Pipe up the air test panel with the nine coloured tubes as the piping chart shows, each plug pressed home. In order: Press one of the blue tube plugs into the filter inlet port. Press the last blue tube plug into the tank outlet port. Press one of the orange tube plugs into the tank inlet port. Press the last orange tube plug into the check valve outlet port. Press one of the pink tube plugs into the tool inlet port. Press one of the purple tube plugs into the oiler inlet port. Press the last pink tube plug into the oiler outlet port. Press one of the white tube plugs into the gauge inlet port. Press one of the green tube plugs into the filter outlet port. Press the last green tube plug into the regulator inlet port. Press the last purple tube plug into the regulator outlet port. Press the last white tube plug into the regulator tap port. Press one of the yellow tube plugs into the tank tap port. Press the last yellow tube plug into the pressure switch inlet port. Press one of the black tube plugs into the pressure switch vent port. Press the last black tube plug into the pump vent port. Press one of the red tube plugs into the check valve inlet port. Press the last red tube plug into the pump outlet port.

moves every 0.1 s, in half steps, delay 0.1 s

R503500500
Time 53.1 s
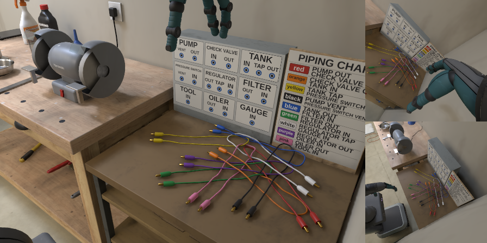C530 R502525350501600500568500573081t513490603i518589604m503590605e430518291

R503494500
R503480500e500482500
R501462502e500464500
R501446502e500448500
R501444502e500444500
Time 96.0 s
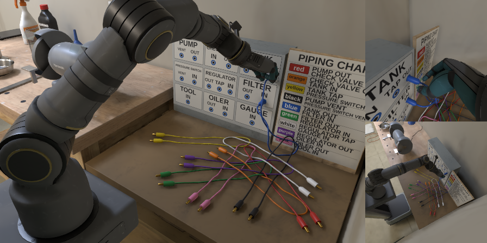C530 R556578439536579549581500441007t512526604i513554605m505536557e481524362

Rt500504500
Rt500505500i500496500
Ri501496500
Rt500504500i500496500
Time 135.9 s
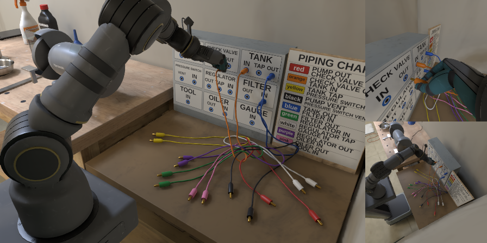C530 R526578459540574553580500440003t518528605i514549606m505538553e476524373

hold
hold
hold
hold
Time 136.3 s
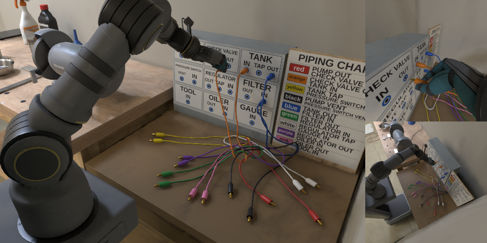C530 R526578459540574553580500440003t517528605i513549606m505538553e476524373

hold
hold
hold
hold
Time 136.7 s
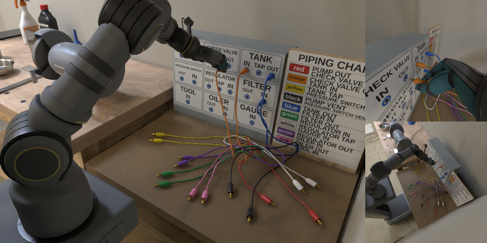C530 R526578459540574553580500440003t517528605i513549606m505538553e476524373

hold
hold
hold
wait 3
R502502503508496495500
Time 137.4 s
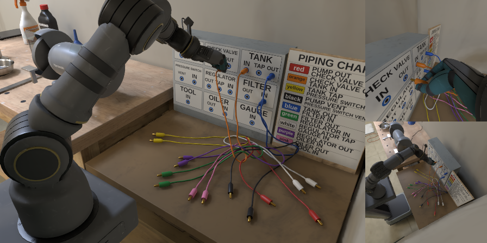C530 R526578459540574553580500440003t517528605i513549606m505538553e476524373

R505504508514494489500
R509504511514494489500
R510502512
R509500511
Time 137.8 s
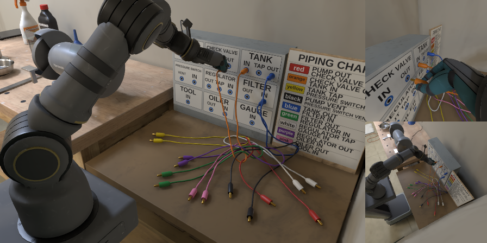C530 R527578460542569559582499442003t517528605i513549606m505538553e476524372

R508500509
R506500506
R507502503
R505500504
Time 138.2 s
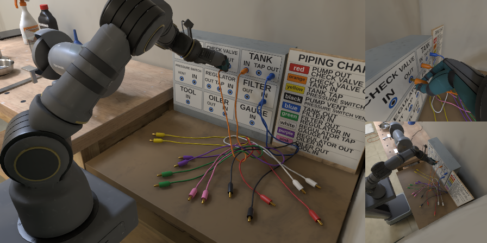C530 R528578462542568560582499443003t517528605i513549606m505538553e477525373

R506498506
R504498507
hold
Rt501511496i502487495
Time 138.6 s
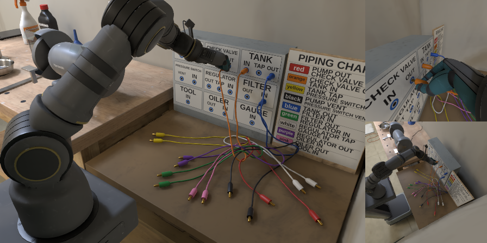C530 R529578463542568559582499442003t516528605i513549606m505538553e477526374

Rt501513496i502485494
Rt501515495i503483493
Rt502518494i504480492
R502498506502502499500t502520493i504479491
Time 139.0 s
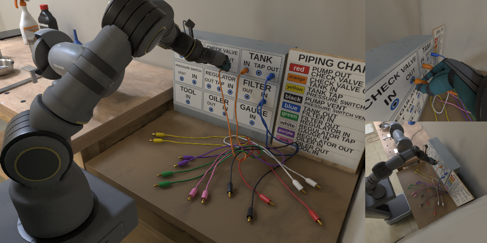C530 R529578463543568559582499442003t517528605i513548606m505538553e477526374

R504496510502504499500t502520492i505478490
R507496515500508500500t501520492
R508496516500512500500i504478490
R510498520500514500500
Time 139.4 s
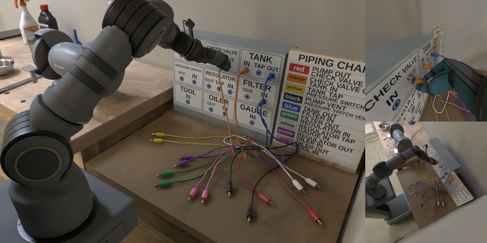C530 R529578463544568558580499440002t516529605i513549606m505538553e477527377

R510498520502514499500
R509498518502510499500
R511500517t501520492
R510500515
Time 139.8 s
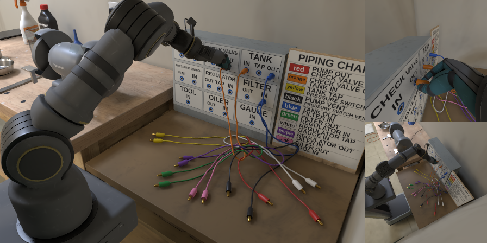C530 R530578465549568555575499434002t513530604i513550606m505538553e477530380

R509500514500500500500
hold
hold
hold
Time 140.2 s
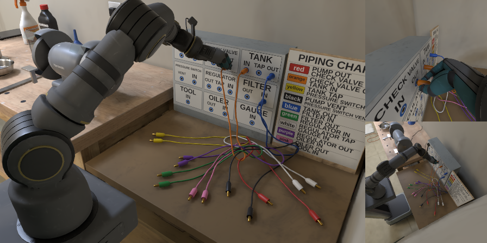C530 R530578465549568554574499433001t509531604i513550606m505538553e477530381

hold
Rt507518493
R503500512
R501498513502500499500
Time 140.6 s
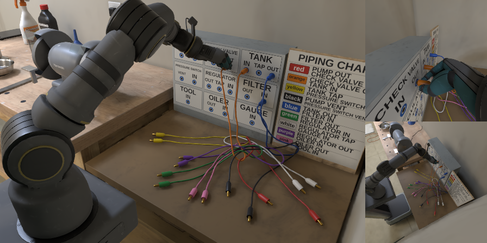C530 R530578465549568554574499433001t509531604i513550606m505538553e477530381

R504496514
R506496513
R509498511t505518492
R509502511
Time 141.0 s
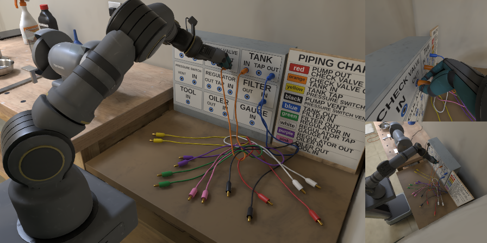C530 R531577465550568554574499433001t509531604i513551606m505538553e477531381

R509504511
R507506512
R506506513500500500500
R502504515
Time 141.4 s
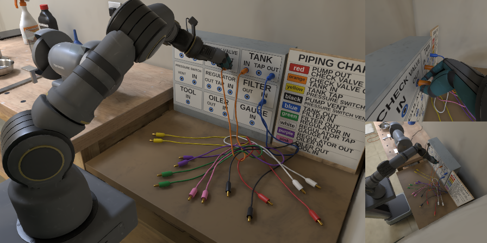C530 R531578466550568554574499433000t508531603i513550606m505538553e477531381

R502502515
R506500513
hold
R506500510t508517494
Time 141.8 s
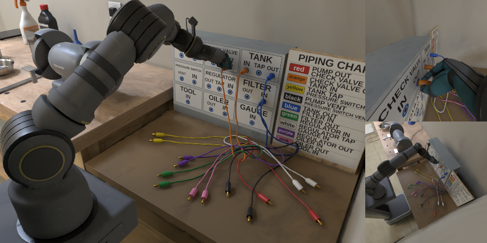C530 R531578466550568553574499432000t507532603i513551606m505538553e477531382

hold
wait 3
R504500507502492499500t507513496i503481493
R501500502502484499500t502505499i501493498
R498500494500480500500t500499500i499500500
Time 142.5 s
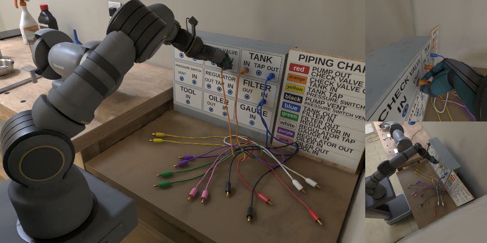C530 R531578466549568555575499434001t508531603i515551607m505538553e477530380

R494500487500480500500t500499500i499501500e505478459
R484502475500486500500t500498500i499502500
R478502464t500498499i500502499
R481500470t500495500i499505499m500500501
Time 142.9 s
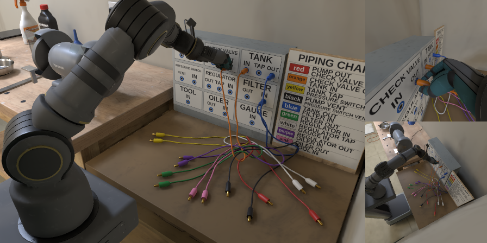C530 R529578464544567560581499442005t508529604i514554607m505538553e477526374

Rt502495501i499503499m500501503
R497500495t504497501i499501499m500500504
Rt504499501m500499507
Ri500498500
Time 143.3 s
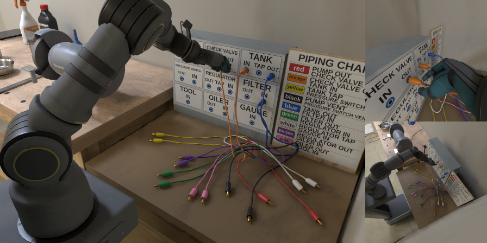C530 R527578460543568560582499442011t510524604i513556606m505538556e476524372

Rt502500500m500500503
Ri500499500m500500502
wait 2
Rm500500501
Rm500500501
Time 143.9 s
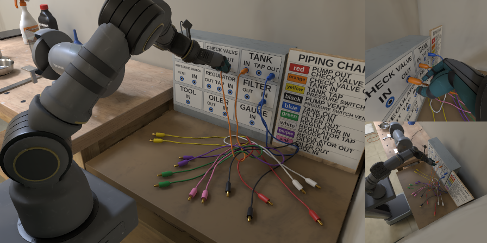C530 R527578460543568560582499442009t512524604i513555605m506537562e476524372

hold
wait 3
Rt500501500i500497500
Rt500504500i500495500
hold
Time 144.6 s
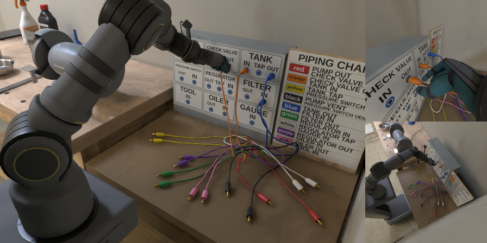C530 R527578460543568560582499442008t513525604i513554605m506537562e476524372

Rt500504500i501494500
Rt500504500i501494500
Ri501494500
Rt500503500i500499499
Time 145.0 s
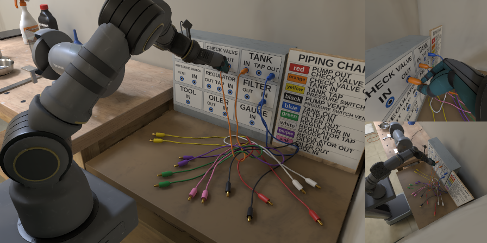C530 R527578460543568560581499442002t513529604i513549606m506537562e476524372

Rt500504500
Rt500503500i500501499
Rt500504498i501492498
Rt501506497i502488497m500500497
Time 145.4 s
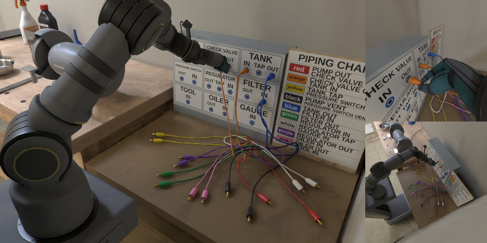C530 R527578460543568560582499442000t513532605i513549605m506537562e476524372

hold
hold
R501498502t501507498i502491497m500500497
R503498505t501509497i502490496
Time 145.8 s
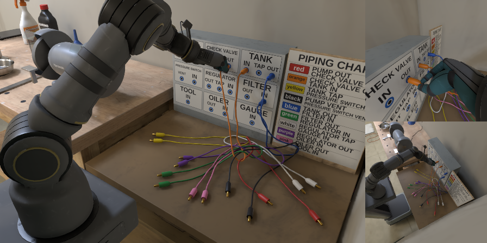C530 R527578460543568560581499442000t513531604i514545605m506537559e476524372

R505498508t501508498m500500497
R510500512t501506498i501493497m500500497
R513500518m500500499
R515500519
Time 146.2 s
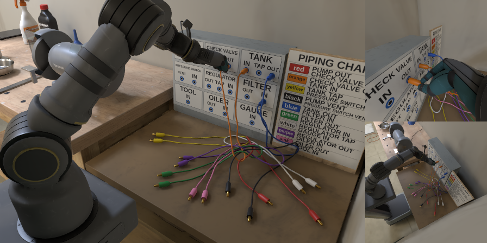C530 R527578460543568559581499442000t512530604i514546605m506537556e477525373

R515502519500498500500i501492498m500500502
hold
hold
Rt503507498i502490496
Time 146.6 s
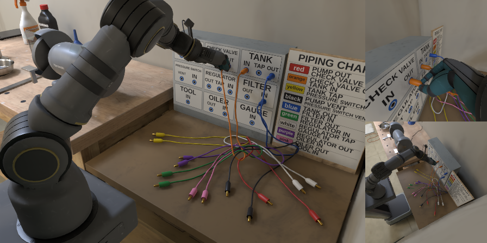C530 R528577462543568559582499442000t510530604i513546606m506537557e477526374

Rt503509498i502489496
Rm500500499
Rt503505499i501494498m500500501
Rt503496500i500504499m500499503
Rt503489501i499512500m500500505
Rt503488501i499513500m500500502
Rt502490500i499512499m500500502
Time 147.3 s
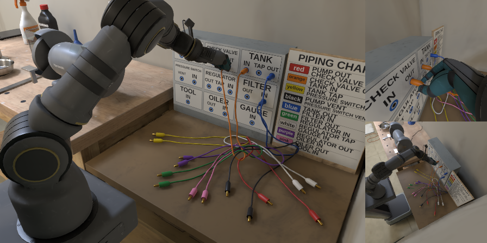C530 R529578463543568560582499443008t512525604i513553605m506537561e477526374

Rt501496500i500505500
Rt500499500i500501500
R502498499
R498492497
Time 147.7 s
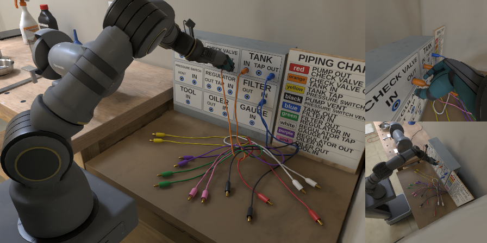C530 R529578463543568560582499443018t513518605i513560605m506536562e477526374

R495484492
R488470481
R481458470
R467450455501500502500
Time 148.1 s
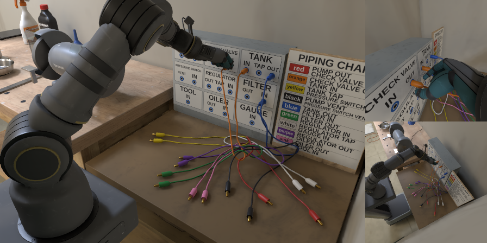C530 R528574461543568560582499443017t513519605i513560605m506536562e475523371

R453450437
R443458425e434438433
R440470417e418440434
R447484427e416450446
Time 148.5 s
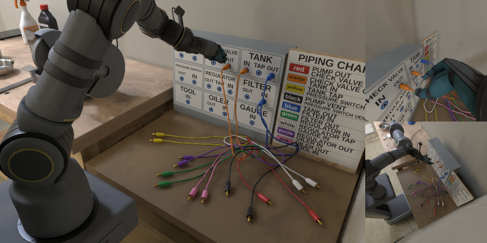C530 R519566449542567561582500443017t513519605i513560605m506536562e465513361

R460492445
R478496469
R491500486
R498500497
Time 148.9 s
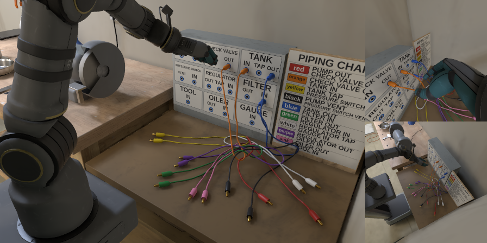C530 R514565442542568560582500443017t513519605i513560605m506536562e455508356

hold
hold
hold
B500493500
R502500499 B500484500
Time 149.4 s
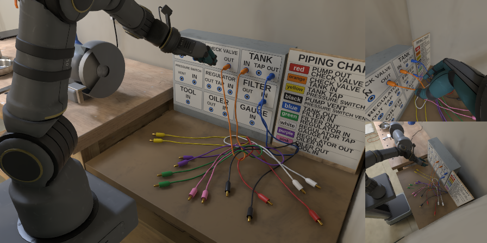C530 R513565442542568560582499443017t513519605i513560605m506536562e455508356

B500479500
B499484500
hold
hold
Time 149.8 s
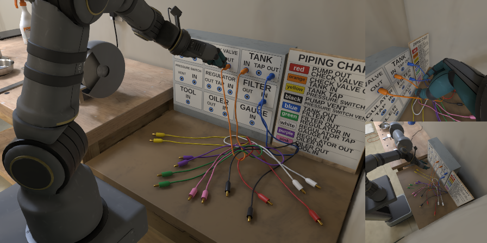C530 R519565437542568560582500443017t513519605i513560605m506536562e460508352

hold
hold
hold
hold
